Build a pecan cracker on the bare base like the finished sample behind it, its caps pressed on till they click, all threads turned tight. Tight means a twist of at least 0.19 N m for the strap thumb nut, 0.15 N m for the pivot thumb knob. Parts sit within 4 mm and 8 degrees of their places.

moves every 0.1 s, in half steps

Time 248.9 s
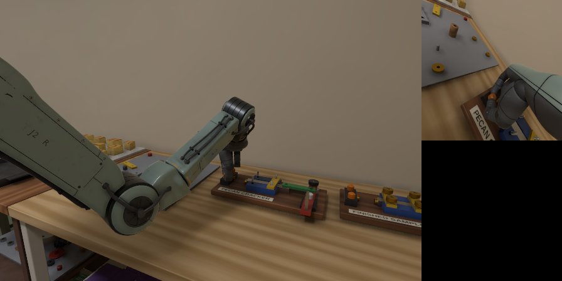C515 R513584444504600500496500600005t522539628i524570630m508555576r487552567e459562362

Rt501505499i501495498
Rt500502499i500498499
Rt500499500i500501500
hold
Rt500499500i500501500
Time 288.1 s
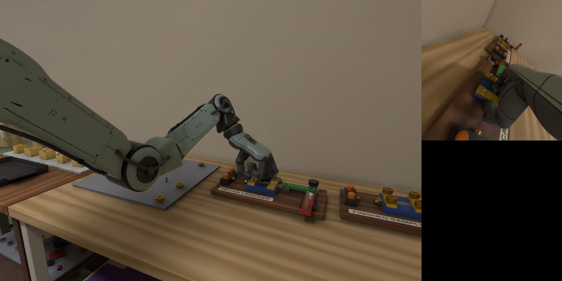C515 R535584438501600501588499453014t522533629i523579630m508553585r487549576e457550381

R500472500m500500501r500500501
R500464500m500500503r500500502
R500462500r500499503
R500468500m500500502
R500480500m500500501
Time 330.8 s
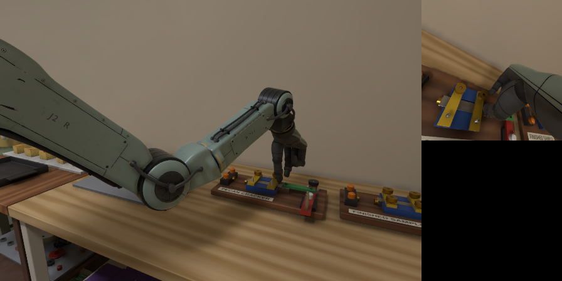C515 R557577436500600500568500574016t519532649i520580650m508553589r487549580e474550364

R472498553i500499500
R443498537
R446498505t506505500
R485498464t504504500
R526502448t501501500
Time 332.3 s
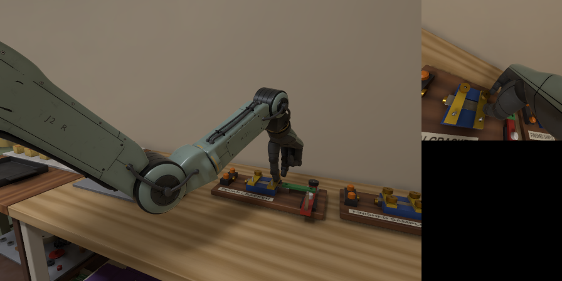C515 R554577435500600500567500574016t520532649i520582651m508553589r487549580e472552363

R514500538
R472498553
R443498537
R446500505t506506499
R484500461
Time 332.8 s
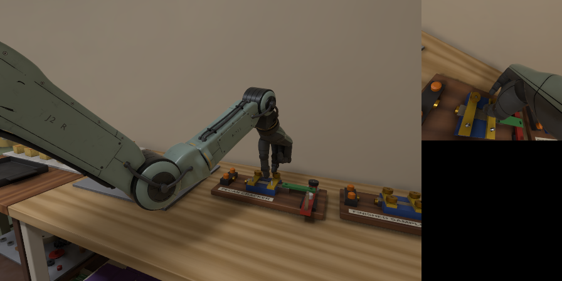C515 R548577441501600500567500574016t520532649i520580650m508553589r487549580e470552366

R526500448
R557500463
R552502494t500499500
R513500539
R472498553
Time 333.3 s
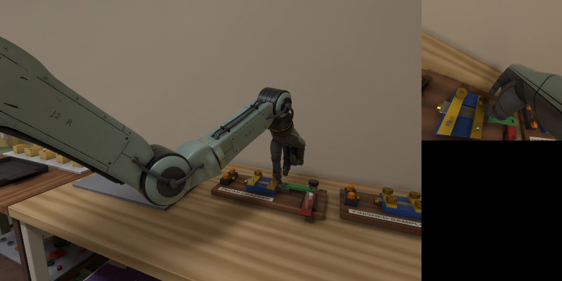C515 R556577438499600500568500574016t520532649i520580650m508553589r487549580e474549365

R443498537
R448500503t506506500
R486500462
R526500448t500501500
R557500463
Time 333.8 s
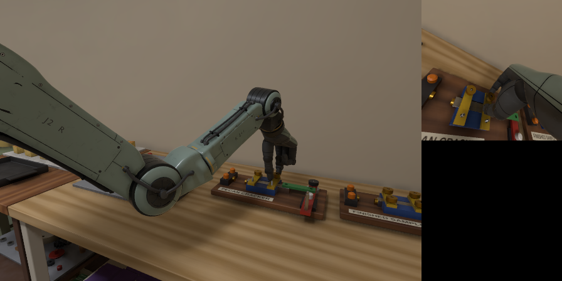C515 R550576437501600500567499574018t520532649i521585651m508553589r487549580e470554364

R551502495
R513500539
R472500553
R443498537
R448498503t507506500
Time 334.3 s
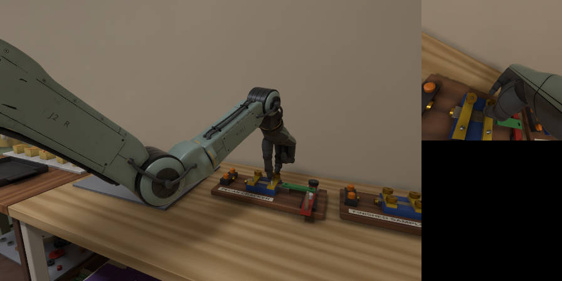C515 R549576442500600500567500574018t518530649i520580650m508553589r487549580e471551367

R484500461
R525502447t501501500
R555502464
R552502494t499500500
R514498538
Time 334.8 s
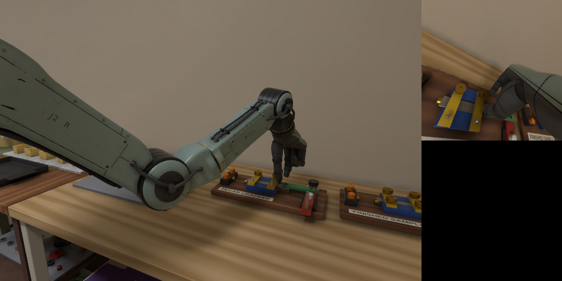C515 R556577435500600500567500574015t520532649i520580650m508553589r487549580e474550364

R472498553
R442498539
R446500505t507505500
R486500462t504504499
R528500447t501501500
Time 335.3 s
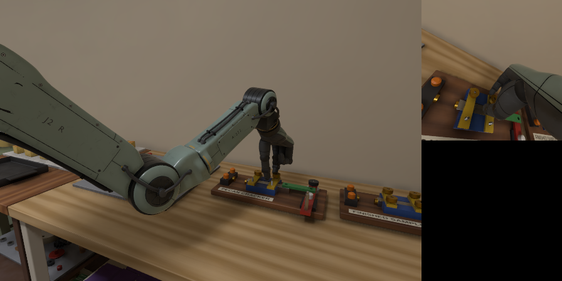C515 R549576438501600500567499574017t520532649i521583651m508553589r487549580e469554365

R557500463
R551502495
R513500539
R476500549
R454498526
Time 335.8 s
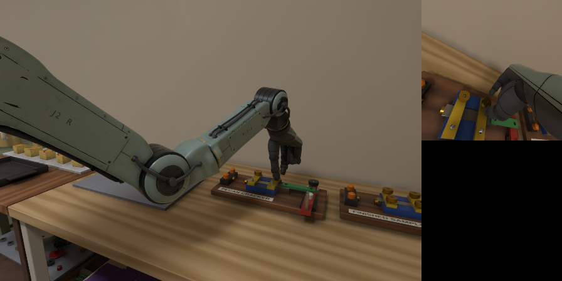C515 R554577441500600499567501574021t515527650i520580650m508553589r487549580e474549366

R456500509t506505499
R479500502t504505499
Rt501501500
hold
Rt499499500
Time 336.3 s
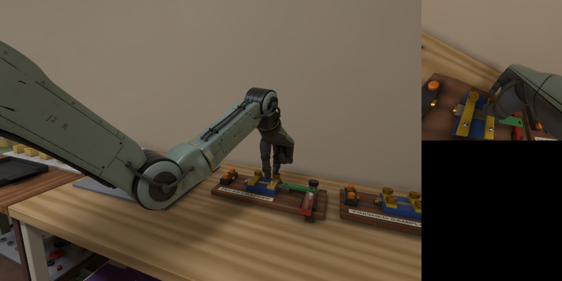C515 R549577441500600500568500574015t520532649i520580650m508553589r487549580e470552366

R500498486
R500498465
R518500460
R547502470i500498499
R549502497i500494499
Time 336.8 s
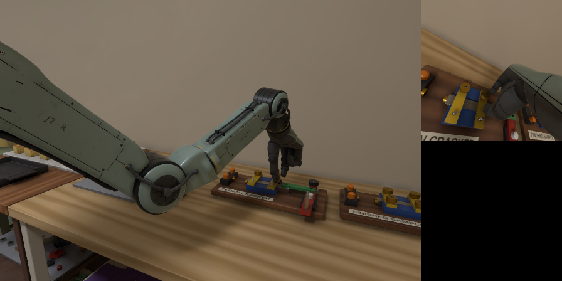C515 R555577435500600500568500574016t520532649i520581650m508553589r487549580e472552363

R516500539
R474500552i500499500
R442498539
R445498506t506505500i500501500
R485500464t504505500
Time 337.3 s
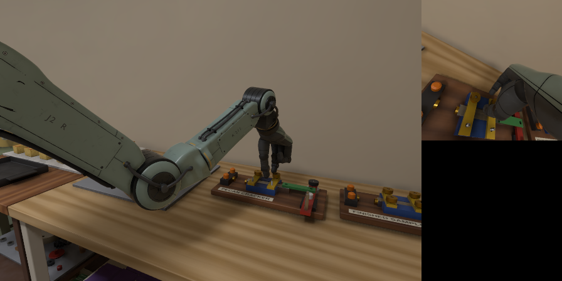C515 R548576441501600500567500574016t519531649i521580650m508553589r487549580e470552366

R528502447t501502500
R557502463
R551502495t499499500i499495499
R513498539
R472498553i500499500
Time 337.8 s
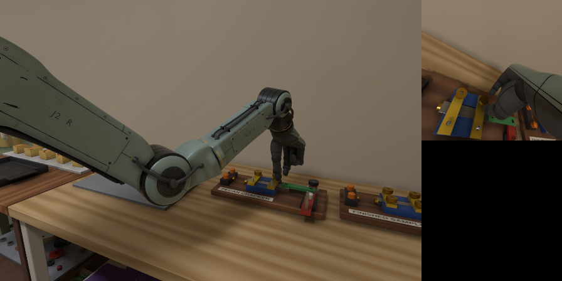C515 R556577439500600500568501574018t516529649i520580650m508553589r487549580e474549365

R443498537
R448500503t507506499
R483500462
R525500447t501501500
R557500463
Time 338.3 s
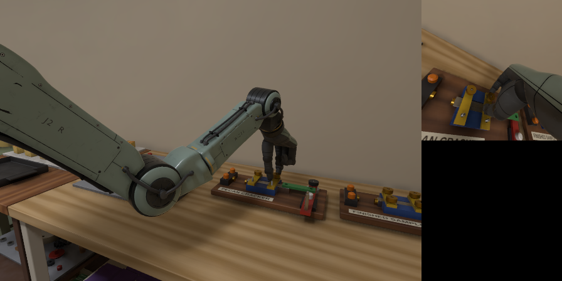C515 R552576436501600500567500574018t520532649i520585651m508553589r487549580e470554364

R552502494
R513500539
R472500553
R443498537
R449498505
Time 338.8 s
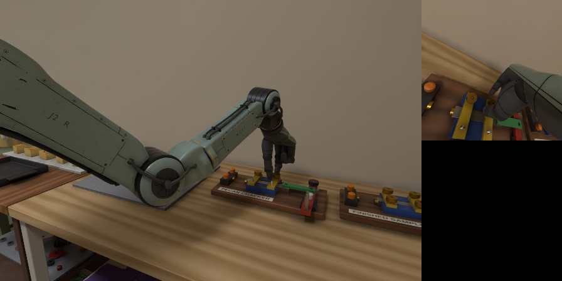C515 R549576442500600500567500574018t519530649i520580650m508553589r487549580e471551367

R485500464t503504500
R525502447t501501500
R557502463t500501500
R552502494t499500500
R513498539
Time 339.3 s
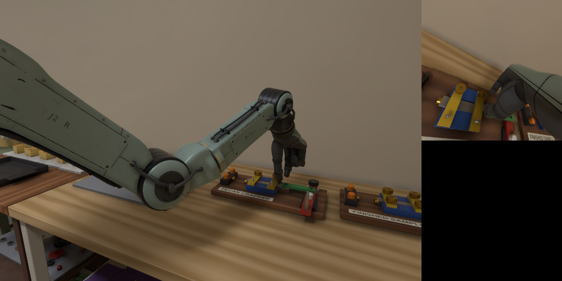C515 R557577436500600500568500574016t520532649i520581650m508553589r487549580e474550364

R472498553
R443498537
R446500505t507505499
R485500464t504505499
R526500448t501501500
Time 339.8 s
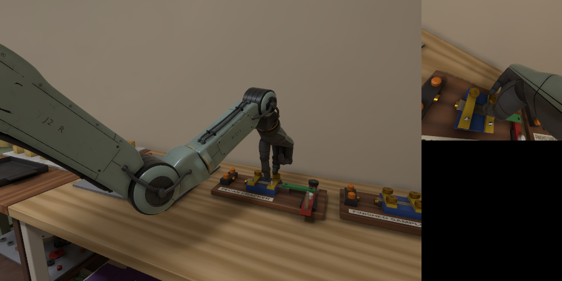C515 R549576438501600500567499574017t520533648i521583651m508553589r487549580e469554365

R557500463
R552502494
R514500538
R472500553
R442498539
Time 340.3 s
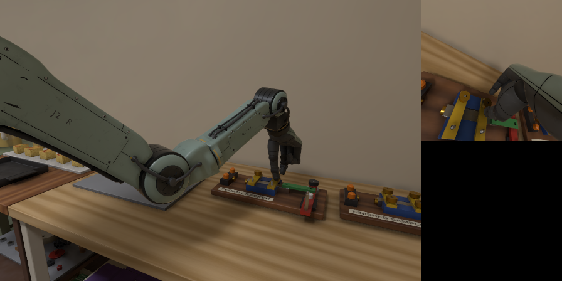C515 R553577441500600499568501574022t515526649i520581650m508553589r487549580e474549366

R446500505
R483500462t503505499
R525500447t501501500
R557500463t499500500
R552502494
